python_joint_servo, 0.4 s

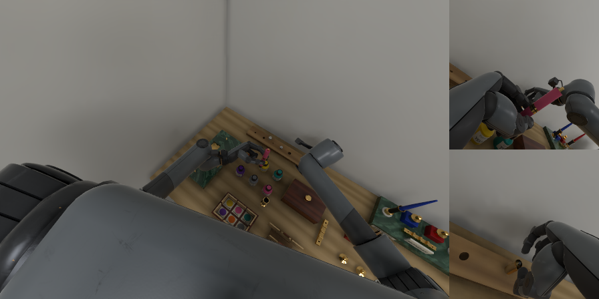R joints 13 32 -41 95 -4 -73 77, 561 -218 71, 0 0 -100, 88 -47 1, 13, tips 17 26 108, 26 67 109, 6 44 75, -13 40 66. L joints -7 18 -20 96 112 -44 -10, 441 -12 143, -17 -99 -1, -99 17 -1, 8, tips 17 -34 123, 25 -59 125, 6 -59 124, -14 -42 56. Torso joints 791. Base. Head 20 60. Camera 113 23 729, 47 17 -87, 34 -94 0
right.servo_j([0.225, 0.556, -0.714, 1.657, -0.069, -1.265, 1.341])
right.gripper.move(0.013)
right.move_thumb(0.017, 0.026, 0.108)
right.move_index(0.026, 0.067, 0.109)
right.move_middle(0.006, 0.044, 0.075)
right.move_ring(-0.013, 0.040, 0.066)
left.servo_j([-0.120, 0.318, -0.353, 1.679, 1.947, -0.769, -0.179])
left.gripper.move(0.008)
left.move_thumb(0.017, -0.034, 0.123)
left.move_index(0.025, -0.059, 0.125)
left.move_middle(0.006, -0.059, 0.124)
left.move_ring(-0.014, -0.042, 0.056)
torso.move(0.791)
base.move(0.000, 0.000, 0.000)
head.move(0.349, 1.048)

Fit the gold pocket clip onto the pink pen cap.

right.servo_j([0.224, 0.543, -0.723, 1.612, -0.085, -1.228, 1.354])
right.move_thumb(0.018, 0.026, 0.107)
right.move_middle(0.006, 0.044, 0.076)
left.gripper.move(0.000)
left.move_thumb(0.020, -0.055, 0.115)
left.move_index(0.024, -0.046, 0.120)
left.move_middle(0.006, -0.050, 0.120)
left.move_ring(-0.013, -0.042, 0.057)
head.move(0.347, 1.046)
